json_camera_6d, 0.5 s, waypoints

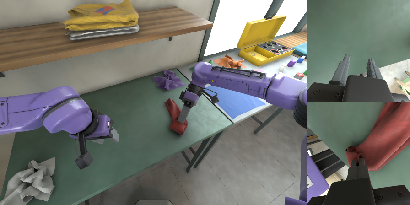R 122 73 584, -37 91 17, 40 -1 92, 4. L -149 117 441, 14 50 85, 99 -13 -9, 41. Base. Head 0 48. Camera 518, 0 -67 -74
{"right": {"position": [0.122, 0.073, 0.584], "rotation": [-0.839, -0.407, 0.361, 0.401, -0.013, 0.916], "gripper": 0.004}, "left": {"position": [-0.149, 0.117, 0.441], "rotation": [-0.066, -0.855, 0.514, 0.988, -0.128, -0.087], "gripper": 0.041}, "base": [0.000, 0.000, 0.000], "head": [0.000, 0.837]}

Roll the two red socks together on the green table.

{"right": {"position": [0.128, 0.062, 0.586], "rotation": [-0.839, -0.407, 0.361, 0.401, -0.014, 0.916], "gripper": 0.024}, "left": {"position": [-0.149, 0.118, 0.441], "rotation": [-0.066, -0.855, 0.514, 0.988, -0.128, -0.087], "gripper": 0.041}, "base": [0.000, 0.000, 0.000], "head": [0.000, 0.836]}
